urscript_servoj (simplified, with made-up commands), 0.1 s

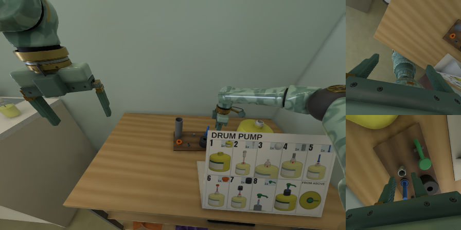R joints 107 55 -118 81 122 -84 -12, 536 -400 88, -1 -1 -100, -87 50 0, 36. L joints 139 30 -108 97 160 -110 97, 458 129 363, 0 0 -100, 0 -100 0, 110. Torso joints 297. Base. Camera 165 -25 546, 76 -23 -61, -29 -96 0
right: servoj([1.8688, 0.9519, -2.0553, 1.4145, 2.1340, -1.4701, -0.2029])
right: rq_move(171)
left: servoj([2.4287, 0.5157, -1.8819, 1.6870, 2.7887, -1.9141, 1.6937])
left: rq_move(0)
set_torso([0.297])
set_base([0.000, 0.000, 0.0000])

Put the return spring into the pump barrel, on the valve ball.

right: servoj([1.8399, 0.9435, -2.0504, 1.3931, 2.1208, -1.4463, -0.2210])
left: servoj([2.4281, 0.5146, -1.8820, 1.6855, 2.7887, -1.9143, 1.6933])
set_base([0.000, 0.000, 0.0003])
